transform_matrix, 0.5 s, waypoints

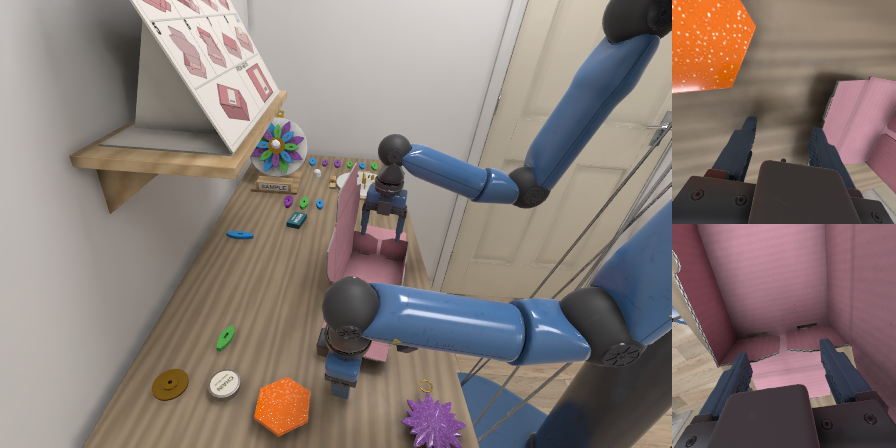R 469 -174 78, 0 -1 -100, 100 -5 0, 78. L 489 221 30, -1 -27 -96, -4 -96 27, 60. Base. Camera 467 616 576, 13 -84 -53, -98 -20 7
right matrix: 0.049 0.999 0.003 0.469 0.999 -0.049 -0.007 -0.174 -0.007 0.003 -1.000 0.078; gripper: 0.078
left matrix: 0.999 -0.042 -0.006 0.489 -0.042 -0.962 -0.269 0.221 0.006 0.269 -0.963 0.030; gripper: 0.060
base: 0.000 0.000 0.000

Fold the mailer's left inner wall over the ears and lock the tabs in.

right matrix: 0.048 0.999 -0.012 0.466 0.999 -0.048 0.001 -0.174 0.000 -0.012 -1.000 0.060; gripper: 0.079
left matrix: 0.999 -0.038 -0.028 0.487 -0.047 -0.877 -0.478 0.151 -0.007 0.479 -0.878 0.052; gripper: 0.063
base: 0.000 0.000 -0.001
